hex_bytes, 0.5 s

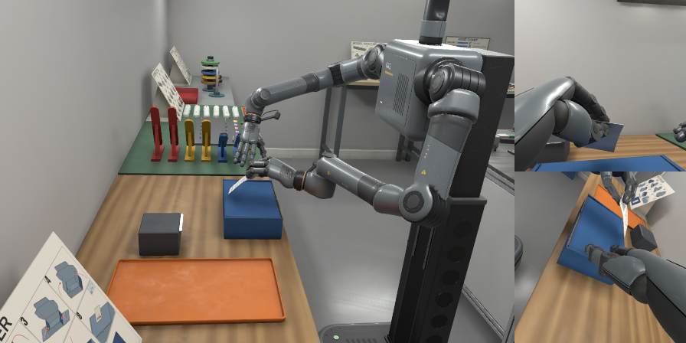R 9 578 1562, -1 100 4, -20 4 -98, 47, tips 72 87 86, 33 143 96, 6 157 97, -22 148 93. L 25 525 1305, -71 45 54, 65 70 28, 1, tips 17 -43 123, 24 -55 124, 6 -66 124, -15 -70 121. Base. Camera 693, 2 37 93, 100 -5 0

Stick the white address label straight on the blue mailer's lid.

800800800800800800837800800800800800800800800800800800800730A5C827800800800FFF800800800800800800800800800800800800800800800
